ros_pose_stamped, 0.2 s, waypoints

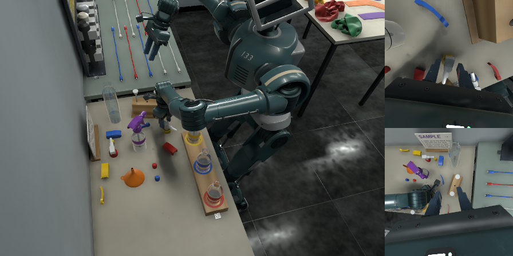R 430 -171 353, 41 10 -91, 24 -97 0, 38. L 400 -49 59, 0 -1 -100, -77 -64 0, 40. Base. Camera 564 803 1087, -21 -60 -78, -96 28 4
right_pose: {position: {x: 0.4301, y: -0.1707, z: 0.3534}, orientation: {x: -0.969, y: -0.120, z: -0.215, w: 0.026}}
right_gripper: {position: 0.0376}
left_pose: {position: {x: 0.4002, y: -0.0486, z: 0.0593}, orientation: {x: 0.906, y: -0.424, z: 0.003, w: 0.002}}
left_gripper: {position: 0.0401}
base: {forward: 0.0000, left: 0.0000, turn_left: 0.000}

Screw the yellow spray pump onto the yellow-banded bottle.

left_pose: {position: {x: 0.4002, y: -0.0486, z: 0.0493}, orientation: {x: 0.906, y: -0.424, z: 0.003, w: 0.002}}
